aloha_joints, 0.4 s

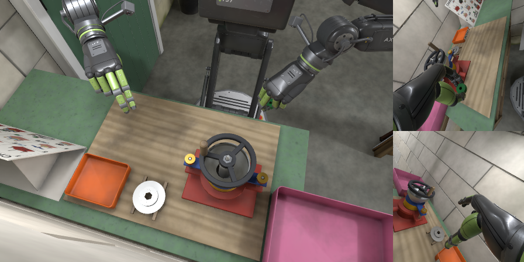R joints 52 71 -40 119 83 -40 3, 496 -207 304, 38 33 -86, 66 56 51, 96, tips 15 -12 123, 23 106 124, 6 106 125, -10 40 66, -21 39 60. L joints 90 66 -88 140 72 -59 33, 352 141 205, 0 0 -100, -70 71 0, 20, tips 15 -29 125, 24 -65 126, 7 -64 125, -10 -43 56, -22 -42 51. Torso joints 456. Base. Camera 778 65 787, -43 -15 -89, -27 96 -3
[1.570, 1.155, -1.536, 2.439, 1.259, -1.035, 0.579, 0.21, 0.015, -0.029, 0.125, 0.024, -0.065, 0.126, 0.007, -0.064, 0.125, -0.010, -0.043, 0.056, -0.022, -0.042, 0.051, 0.900, 1.235, -0.690, 2.081, 1.451, -0.700, 0.057, 1.00, 0.015, -0.012, 0.123, 0.023, 0.106, 0.124, 0.006, 0.106, 0.125, -0.010, 0.040, 0.066, -0.021, 0.039, 0.060, 0.456, 0.000, 0.000, 0.000]

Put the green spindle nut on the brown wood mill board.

[1.363, 1.179, -1.724, 2.352, 1.105, -0.755, 0.268, 0.06, 0.017, -0.041, 0.122, 0.022, -0.055, 0.123, 0.006, -0.060, 0.124, -0.010, -0.044, 0.056, -0.021, -0.041, 0.052, 0.899, 1.234, -0.691, 2.079, 1.450, -0.700, 0.057, 1.00, 0.015, -0.012, 0.123, 0.023, 0.106, 0.124, 0.006, 0.106, 0.125, -0.010, 0.040, 0.066, -0.021, 0.039, 0.060, 0.456, 0.000, 0.000, 0.000]
